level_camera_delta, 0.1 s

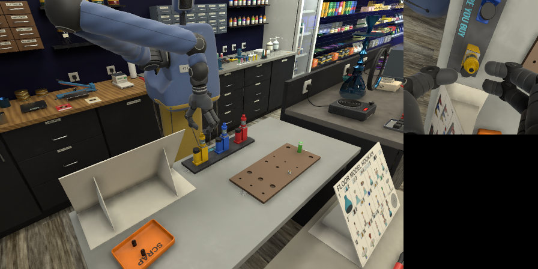R -25 462 888, -1 100 0, 81 1 -59, 37, tips 0 -30 159, 15 29 160, -15 29 160. Base. Camera 640, -3 48 88, 100 5 0

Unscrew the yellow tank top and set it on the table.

R500505500500500500498t500502500i500497500m500498500 B500500500
